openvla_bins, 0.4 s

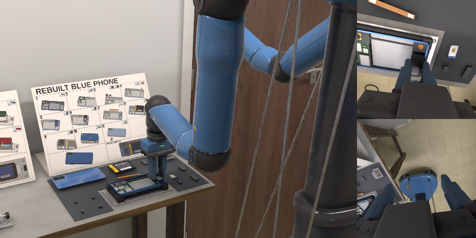R 142 -135 1703, -3 93 37, 93 -11 35, 94. L -67 172 1480, -3 93 37, 85 -17 49, 22. Base. Camera 764, 3 -93 -37

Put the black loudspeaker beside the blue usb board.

128 128 128 128 128 128 255 128 132 130 128 128 128 50 128 128 128
